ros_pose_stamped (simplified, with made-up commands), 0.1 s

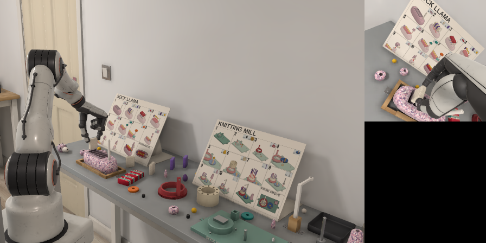R 738 289 955, -1 -1 -100, 93 -37 0, 20, tips 21 38 176, 22 96 178, 9 64 89, -14 60 80, -31 60 72. Base. Camera -669 -732 1552, 89 36 -29, 39 -92 3
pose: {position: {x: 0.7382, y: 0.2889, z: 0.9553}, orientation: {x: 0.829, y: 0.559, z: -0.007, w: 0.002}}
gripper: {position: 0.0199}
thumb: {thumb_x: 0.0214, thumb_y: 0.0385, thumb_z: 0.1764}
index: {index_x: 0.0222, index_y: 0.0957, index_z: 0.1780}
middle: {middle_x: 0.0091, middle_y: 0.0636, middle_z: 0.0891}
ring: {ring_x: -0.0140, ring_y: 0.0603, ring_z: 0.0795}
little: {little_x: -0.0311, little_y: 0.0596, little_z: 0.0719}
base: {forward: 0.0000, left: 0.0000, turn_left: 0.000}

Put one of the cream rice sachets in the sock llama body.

pose: {position: {x: 0.7385, y: 0.2912, z: 0.9520}, orientation: {x: 0.830, y: 0.558, z: -0.007, w: 0.002}}
gripper: {position: 0.0048}
thumb: {thumb_x: 0.0225, thumb_y: 0.0529, thumb_z: 0.1733}
index: {index_x: 0.0238, index_y: 0.0818, index_z: 0.1748}
middle: {middle_x: 0.0092, middle_y: 0.0637, middle_z: 0.0891}
ring: {ring_x: -0.0142, ring_y: 0.0606, ring_z: 0.0793}
little: {little_x: -0.0303, little_y: 0.0589, little_z: 0.0726}
